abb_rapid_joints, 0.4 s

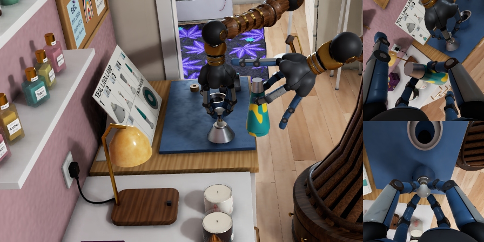R joints -24 28 -15 69 7 -96 -91, 636 118 129, 0 0 -100, -63 78 0, 35, tips 0 -28 180, 28 0 181, 0 27 181, -26 0 181. L joints -12 -20 39 125 53 -70 42, 551 336 288, 73 -38 -57, -46 -89 0, 37, tips 0 26 178, 123 0 175, 0 -30 178, -123 0 175. Torso joints 588. Base. Camera 887 1554 993, -7 -85 -53, -98 14 -10
T_ROB_R: MoveAbsJ [-23.8,28.0,-14.7,69.1,6.6,-95.9,-91.3], vmax, fine, tool0;
T_ROB_R: g_MoveTo 34.9;
T_ROB_R: Set_thumb [0.0,-27.8,180.5];
T_ROB_R: Set_index [27.9,0.0,180.6];
T_ROB_R: Set_middle [0.5,26.7,180.7];
T_ROB_R: Set_ring [-26.1,0.0,180.6];
T_ROB_L: MoveAbsJ [-12.5,-20.1,38.6,125.2,53.3,-69.6,41.9], vmax, fine, tool0;
T_ROB_L: g_MoveTo 36.6;
T_ROB_L: Set_thumb [0.0,26.3,177.9];
T_ROB_L: Set_index [122.8,0.0,174.8];
T_ROB_L: Set_middle [-0.1,-29.9,178.1];
T_ROB_L: Set_ring [-122.8,0.0,174.8];
Set_torso [587.8];
Set_base [0.0,0.0,0.0];

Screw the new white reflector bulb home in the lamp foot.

T_ROB_R: MoveAbsJ [-23.9,27.9,-14.6,68.0,6.6,-94.9,-90.9], vmax, fine, tool0;
T_ROB_R: g_MoveTo 17.6;
T_ROB_R: Set_thumb [0.0,-14.5,172.4];
T_ROB_R: Set_index [9.8,0.0,169.4];
T_ROB_R: Set_middle [0.5,7.0,169.1];
T_ROB_R: Set_ring [-10.1,0.0,169.9];
T_ROB_L: MoveAbsJ [-12.5,-20.0,38.7,125.3,53.3,-69.7,41.9], vmax, fine, tool0;
T_ROB_L: g_MoveTo 22.0;
T_ROB_L: Set_thumb [-1.0,3.3,165.0];
T_ROB_L: Set_index [128.9,0.0,170.2];
T_ROB_L: Set_middle [1.6,4.1,157.1];
T_ROB_L: Set_ring [-128.9,0.0,170.2];
